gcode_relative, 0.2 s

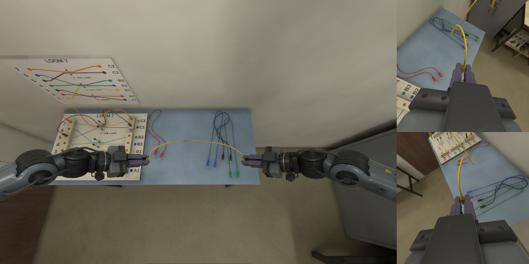R 339 -179 246, 17 76 -63, 95 -30 -11, 11. L 340 198 254, 16 -76 -62, -95 -29 10, 11. Base. Head 0 69. Camera 216 0 861, 36 0 -93, 0 -100 0

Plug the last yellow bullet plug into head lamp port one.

T1 G91 G1 X0.1 Y-14.2 Z18.7 A4.3 B-5.8 C4.6 S0.3
T2 G91 G1 X-0.1 Y1.1 Z11.9 A-4.3 B-5.3 C-4.2 S0.3
